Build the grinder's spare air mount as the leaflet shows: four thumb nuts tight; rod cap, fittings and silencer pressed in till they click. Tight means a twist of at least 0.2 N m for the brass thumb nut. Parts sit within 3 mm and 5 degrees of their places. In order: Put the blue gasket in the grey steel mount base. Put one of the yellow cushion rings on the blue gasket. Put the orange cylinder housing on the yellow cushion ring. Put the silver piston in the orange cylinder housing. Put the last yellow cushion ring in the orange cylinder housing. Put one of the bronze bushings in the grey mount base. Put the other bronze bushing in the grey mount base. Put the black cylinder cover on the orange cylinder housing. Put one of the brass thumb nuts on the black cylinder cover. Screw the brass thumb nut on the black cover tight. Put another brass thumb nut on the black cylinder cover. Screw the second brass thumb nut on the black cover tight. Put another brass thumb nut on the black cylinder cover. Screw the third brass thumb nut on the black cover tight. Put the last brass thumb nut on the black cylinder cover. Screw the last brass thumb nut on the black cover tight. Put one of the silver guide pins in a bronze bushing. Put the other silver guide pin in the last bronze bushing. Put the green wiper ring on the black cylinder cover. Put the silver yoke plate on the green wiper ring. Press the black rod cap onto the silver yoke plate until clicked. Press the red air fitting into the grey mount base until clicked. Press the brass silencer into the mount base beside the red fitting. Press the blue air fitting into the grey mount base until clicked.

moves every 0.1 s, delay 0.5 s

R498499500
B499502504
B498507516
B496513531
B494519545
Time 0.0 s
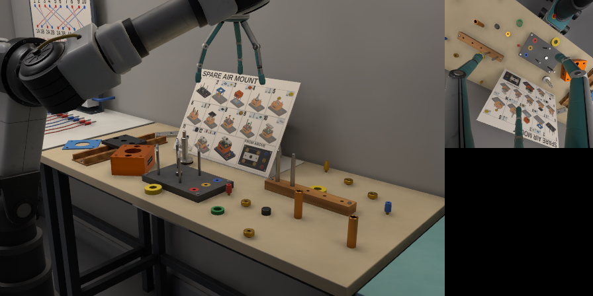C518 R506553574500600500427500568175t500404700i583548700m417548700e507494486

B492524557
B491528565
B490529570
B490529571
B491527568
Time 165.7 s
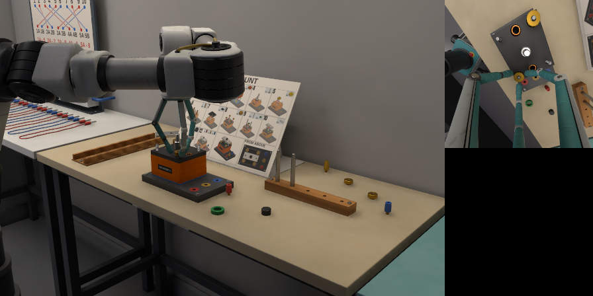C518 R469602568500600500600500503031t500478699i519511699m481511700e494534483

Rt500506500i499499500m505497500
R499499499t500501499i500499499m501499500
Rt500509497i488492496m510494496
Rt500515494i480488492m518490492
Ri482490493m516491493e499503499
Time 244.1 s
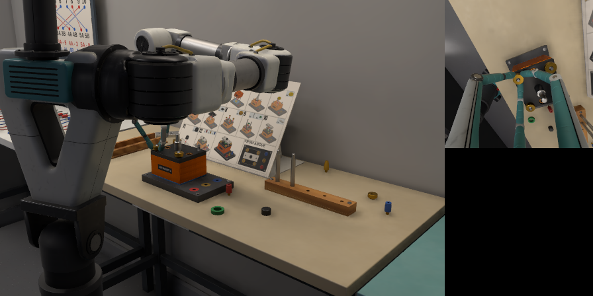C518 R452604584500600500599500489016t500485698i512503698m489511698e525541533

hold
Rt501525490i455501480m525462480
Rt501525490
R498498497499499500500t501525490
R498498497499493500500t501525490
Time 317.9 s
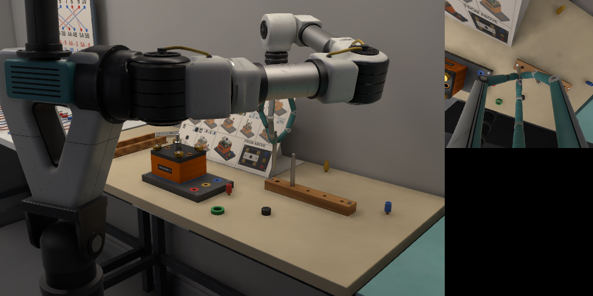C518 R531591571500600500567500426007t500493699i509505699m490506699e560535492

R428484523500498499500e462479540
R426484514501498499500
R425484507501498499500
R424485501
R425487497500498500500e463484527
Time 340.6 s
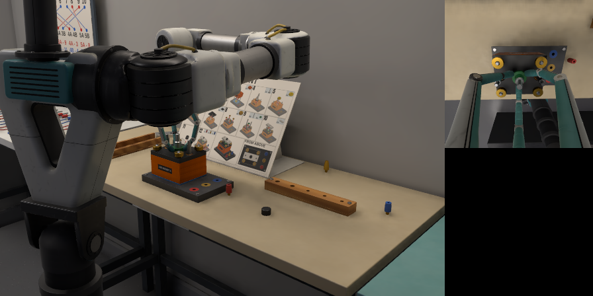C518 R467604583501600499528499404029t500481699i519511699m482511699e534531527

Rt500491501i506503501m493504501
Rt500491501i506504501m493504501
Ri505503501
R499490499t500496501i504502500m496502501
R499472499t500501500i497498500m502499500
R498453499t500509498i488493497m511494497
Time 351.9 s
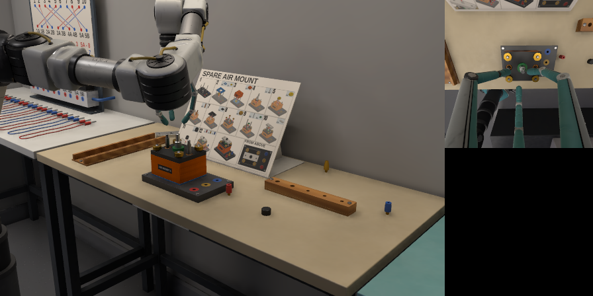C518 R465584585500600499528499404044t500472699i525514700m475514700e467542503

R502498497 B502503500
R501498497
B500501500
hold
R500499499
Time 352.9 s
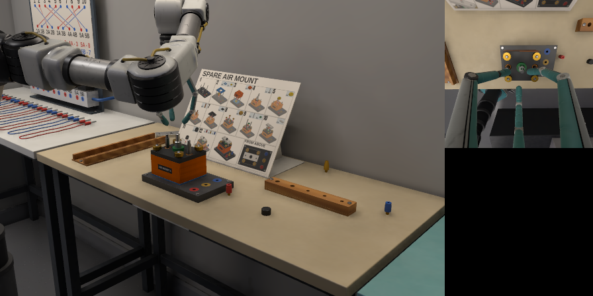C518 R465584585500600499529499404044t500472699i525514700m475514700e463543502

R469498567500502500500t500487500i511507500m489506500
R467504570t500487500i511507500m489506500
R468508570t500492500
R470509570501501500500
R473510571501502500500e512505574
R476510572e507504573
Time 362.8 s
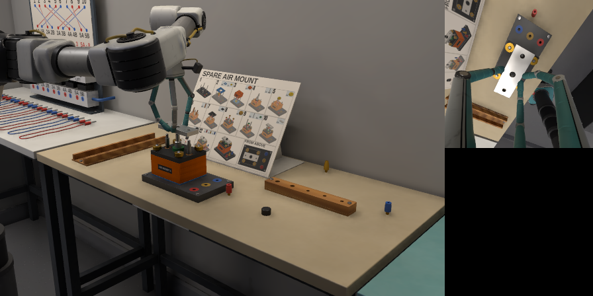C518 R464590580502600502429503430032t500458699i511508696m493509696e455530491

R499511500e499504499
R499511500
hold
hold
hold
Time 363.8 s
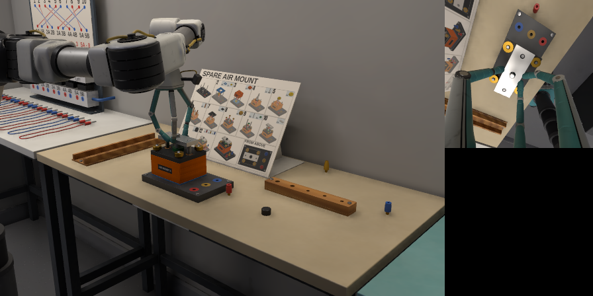C518 R464597580503600501429503430032t500458699i511508696m493509696e455531491

Rt500498500i502499500m498499500
Rt500498500i503500500m497500500
Rt500498500i503501500m497500500
Rt500495500i508504501m491503501
Rt500489500i519510502m479509502
Rt500492501i522511503m475511503
Rt500497501m481509502
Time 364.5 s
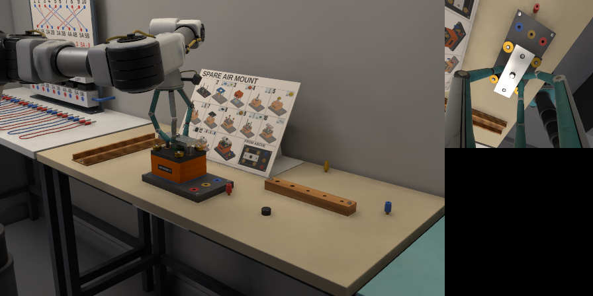C518 R464597580503600501429503430036t500455699i512509696m493510696e455531491

R499495499t500502501i508503501m490504501
R499476499t500504500
R502458496t500502500i498498500m503497500
R515460486500499500500t500507500i492495500m508495500e492487493
R530475473t500511500i490494500m510494500e483486483
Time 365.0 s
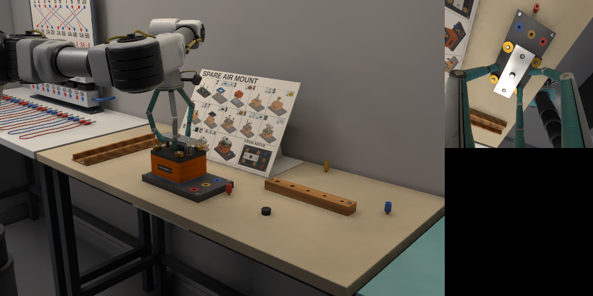C518 R464597580503600501429503430075t500444699i533520699m468520699e455531491

R543495462499499501500t500512500i490494500m511494500e477490475
R549508456t500512500i491495500m505497500e476498475
R552516454t500512500i496498500m505497500e479502479
R552519454t500512500i497499500e482505482
R552520454t500503499i495497499m507496499e486506486
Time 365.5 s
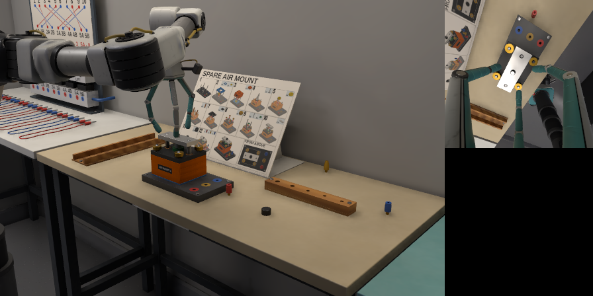C518 R466587578503600501429503429069t500452700i532518699m468518700e453528489

R552521454500500500500t500509497i486492496m514492496e490506490
R553521453t500503499i498499499m502499499e494506494
R553521454500499500500t500509499i494497499m506497498e498507498
R553520454t500498502i508505503m491505502e502507501
R552521454499499499500e505508504
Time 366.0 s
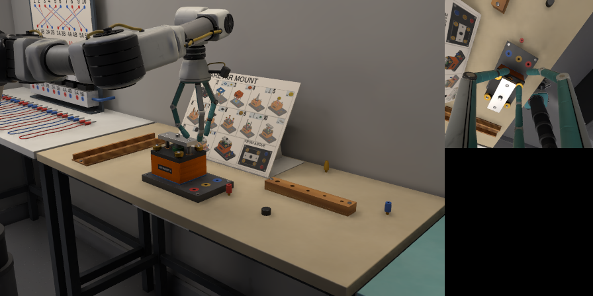C518 R486591561501600501430501429041t500472700i523513699m478513700e445528480

R552521454e510509508
R550524456
R540535465
R528546474499499499500
R515541485
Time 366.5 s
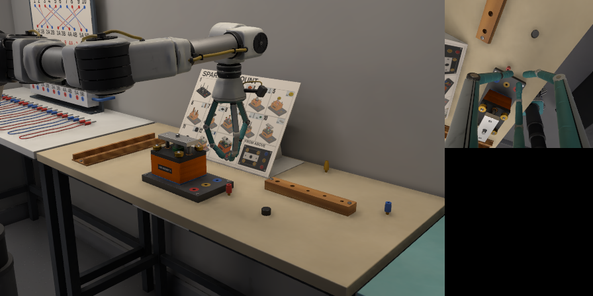C518 R507600543500600501430501428030t500477699i518510699m482510698e443531479

R507527494e508514507
hold
R499504500
hold
hold
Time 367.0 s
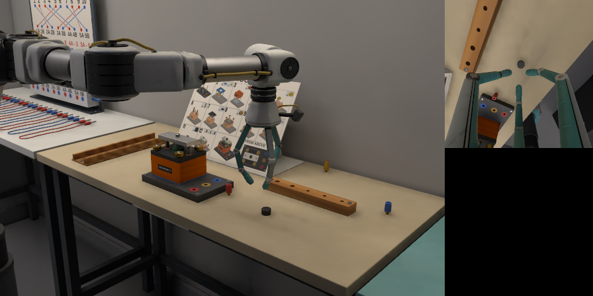C518 R524614528500600501431500428038t500475700i521513700m478513699e447535481

hold
hold
hold
R499499502
hold
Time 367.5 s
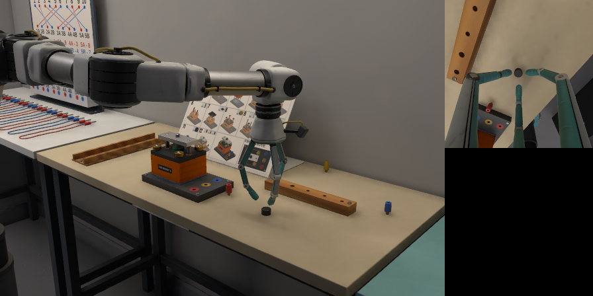C518 R525619527501600500431501427038t500475700i521513700m478513699e447537482

hold
R499513502
R499526502500501501500
R499527502
R499519502t500503500i497498500m502499500
Rt500509500i492495500m507496500
R498503501t500512500i489494500m510494500
Rt500511500i495497500m510494500
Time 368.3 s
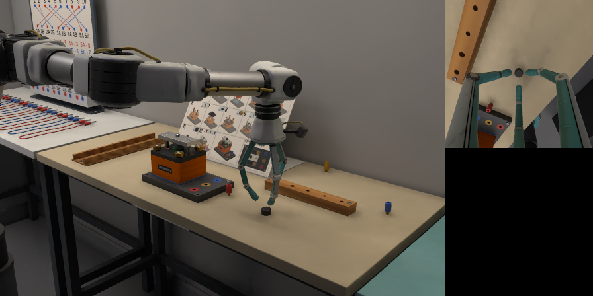C518 R525621528501600500431501427038t500475700i521513700m478513699e447538482

Rt500501499m500499500
Rt500507497i489493495m509495496
R499500500t500515494i478487491m518489492
Rt500521492i473484487m526485488
Ri474485488m525486489
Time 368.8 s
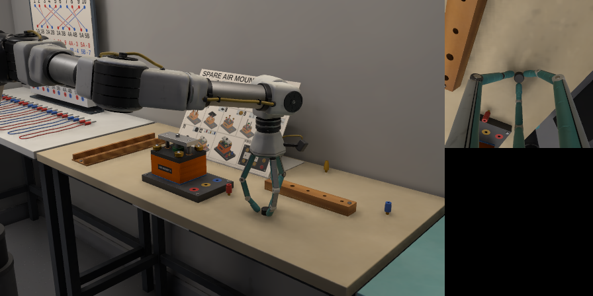C518 R525627528500600500431500428021t500484700i514508700m485509700e448539483

hold
Rt500519493
R499498501
R499495501
R498488502500499500500
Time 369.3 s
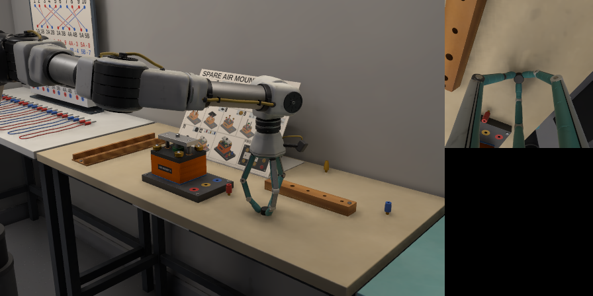C518 R525627528500600500431500428018t500486699i512508699m485508699e448539483

R492471506500496500500e500495500
R485454513500492500500e497489497
R475446523500489500500e497486497
R466447532500488500500e495483496
R458453539500488500500i475484488m526486488e497486498
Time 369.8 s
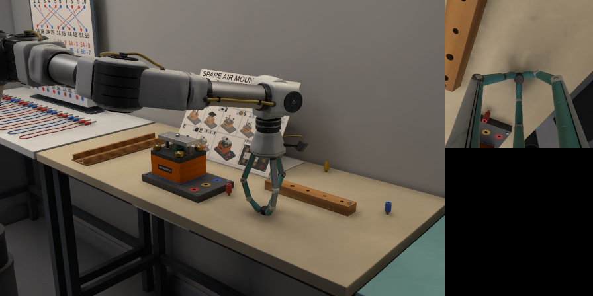C518 R525626528500600500431500428017t500486698i512508699m485508699e448539483

R453459543500488500500e499489500
R450464545500489500500e502493502
R449469546500489501500
R449471548500489501500
R448473549500489501500
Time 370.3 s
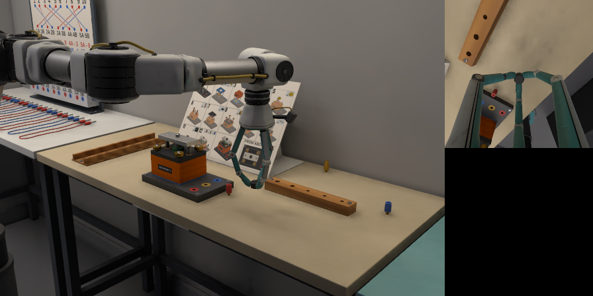C518 R516609537500600500441501419017t500486698i512508699m486508699e445533480

R448474549500489501500e514496514
R447474549500489501500e518500518
R447475549500489501500
R447477549500489501500
R447484548500488500500
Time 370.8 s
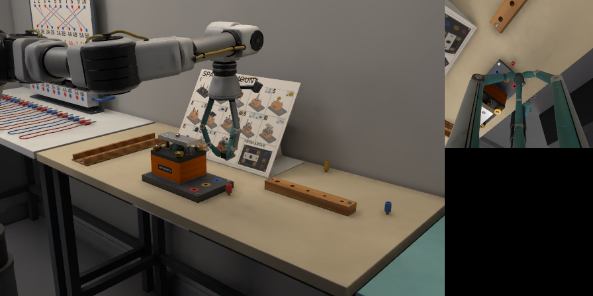C518 R497596556501600500454500411017t500486698i513508699m486508699e446529481

R450492546500487500500e525501530
R463500533e519504524
R478506519
R491507507501498501500
R496506502
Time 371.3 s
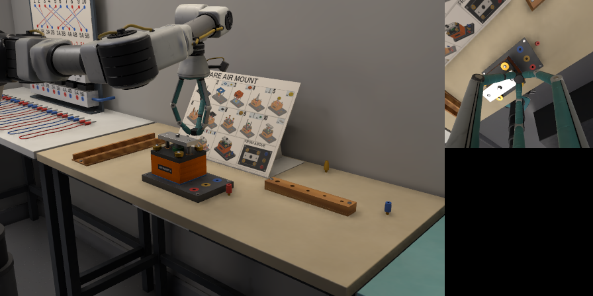C518 R476587575501600500468500405017t500486698i513508699m486508699e454528490

hold
R499502500
Rt500518494
hold
hold
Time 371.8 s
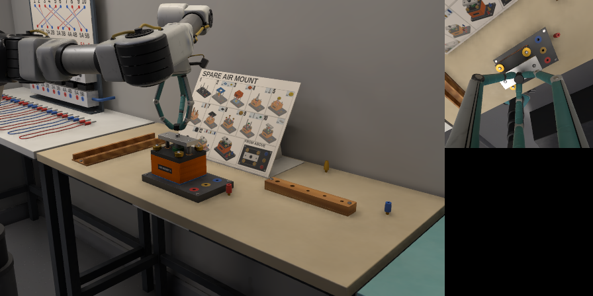C518 R467589584500600500476500403017t500486698i513508699m486508699e459529496

hold
hold
R498498499
hold
R498499498
R499499499
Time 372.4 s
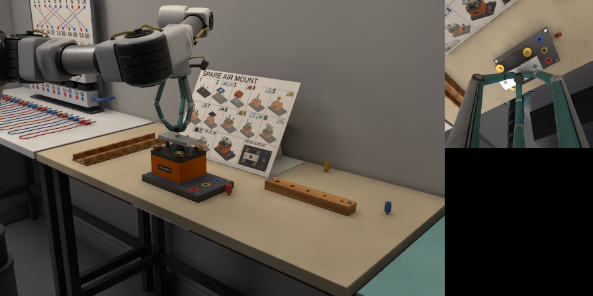C518 R467589584500600501476501403017t500486699i513508699m486508699e458529495

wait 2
R499502500499500500500
R498505499498500499500
R498508499
R498510499
R499509499
R499509499
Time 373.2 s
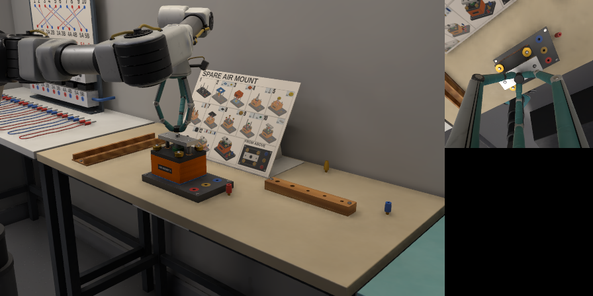C518 R467590583500600500476500403017t500486699i513508699m486508699e458529495

R499508500
R499508500
R499508500
hold
R499499499
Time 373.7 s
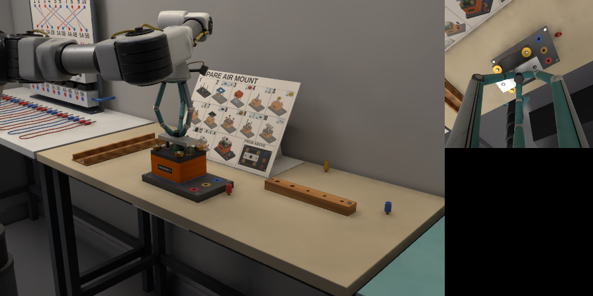C518 R467593583501600499476499403017t500486699i513507699m486508698e458528495

R499493499t500519493m523486490
R499492500
R499492500
hold
hold
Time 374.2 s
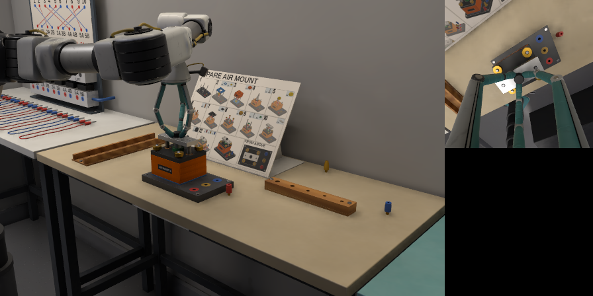C518 R467594583501600499476499403017t500486699i513507699m487508698e458528495

Rm525486489
hold
hold
R498501499
R498504499t500515495i481488492m519490493
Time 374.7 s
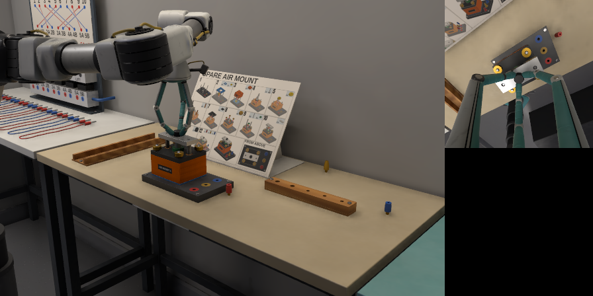C518 R467592583501600499476499403017t500486699i512508699m486508699e459528496

Rt500505499i493496498m507496498
Rt500499500i501500500m499500500
R499500500t500499500i501500500m499500500
Rt500499500i501501500m499501500
Rt500498500i501501500m498501500
Rt500495500i505503500m496503500
Rt500494500
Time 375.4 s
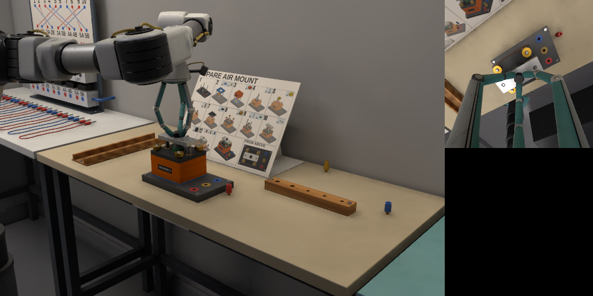C518 R467593583501600499476499403020t500484699i514508700m485509699e458528495

Ri504502500m498501500
hold
R499495499e500504500
R499476499e501503500
R503459497t500502500i499499500m501499500e501497502
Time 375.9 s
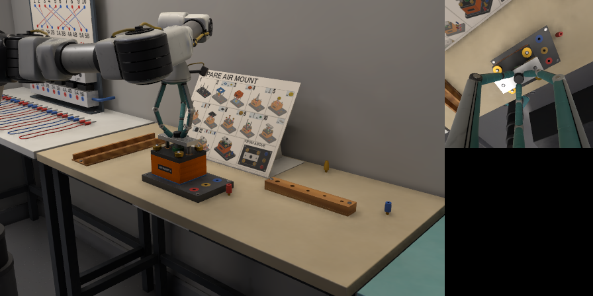C518 R467594583501600499476499403031t500479699i518511700m481511699e458528495

R516464487t500504499i494496498m506497499e494493493
R531484476t500501500i499499500m501500500e487494483
R543508466t500504499i493496498m506497498e482498477
R548523462t500499501i502501501m498501501e481501476
R550531461501500500500e483505480
R551534461
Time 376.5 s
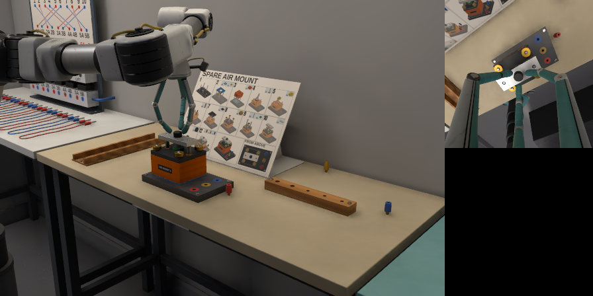C518 R468586583501600499476499403032t500478699i519511700m481511699e458527495

R551535461
R548538462i501501500
R538546470e497511496
R526553479e501514500
R515544488
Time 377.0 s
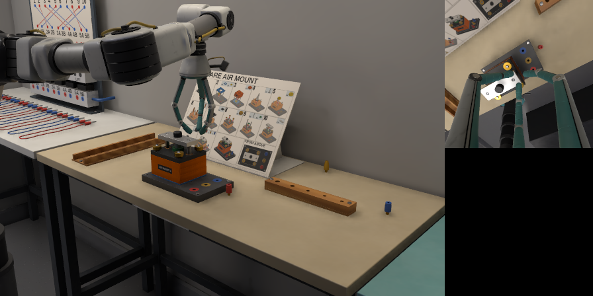C518 R485591570500600499476499403028t500479699i518510699m482510699e452528487

R506529494
hold
hold
R499500500500500500500
hold
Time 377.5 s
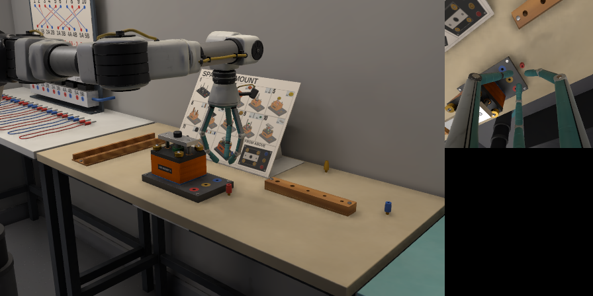C518 R501609558499600500476500403030t500479699i519511699m482511700e450531485

R499499501
hold
hold
hold
hold
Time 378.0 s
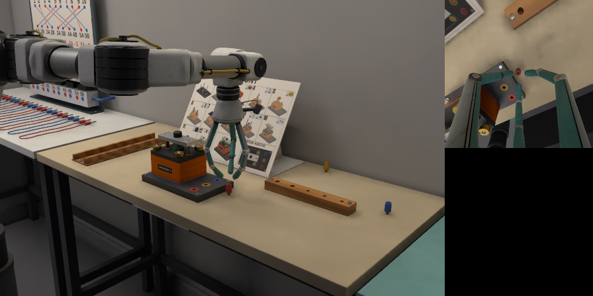C518 R503614557500600500476500403030t500479699i519511699m482511700e450532485

hold
R499499501
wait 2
R499507500
R499516501
R499523501
R499525501e505509505
R499519501
R499512500t500503500i498499500m503498500
R499506500t500505500i496497500m504497500
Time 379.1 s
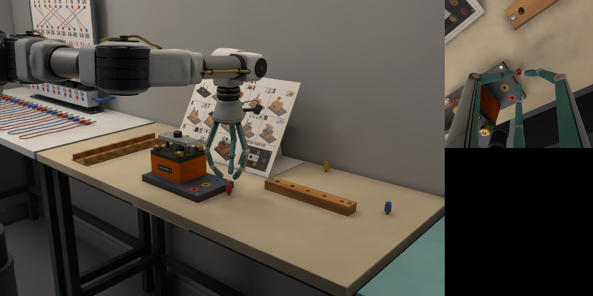C518 R503615557500600500476500403030t500479699i519511699m482511700e450532485

Rt500505500m505497500
R499501500t500505500i496498500m505497500
Rt500505500i496498500m505498500
Rt500505500i496498500m505498500
Rt500505500i496498500m505497500
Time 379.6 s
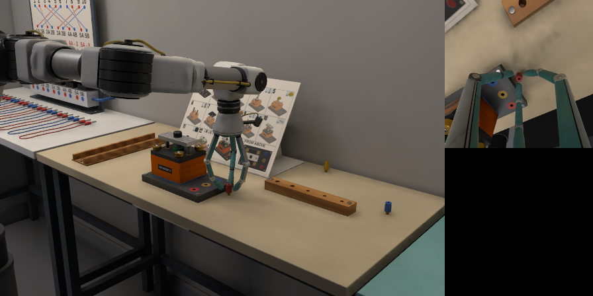C518 R503624557500600500476500403027t500481700i518510699m483510700e451534486

Rt500504499i494497498m506496498
Rt500511495i485491493m514491493
Rt500517492i477486489m523486488
Rt500519492i476486489m524486488
R499498500t500518493i477486489
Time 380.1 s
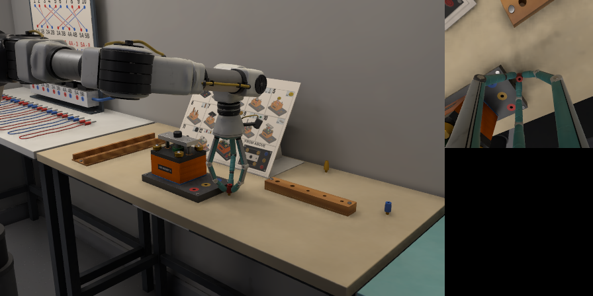C518 R503624557500600500476500403014t500488700i513507700m490507700e451534486

R499494500
R496489500
R485478500500504499500
R472469500499509498500e489492489
R457467499498513497500e483491483
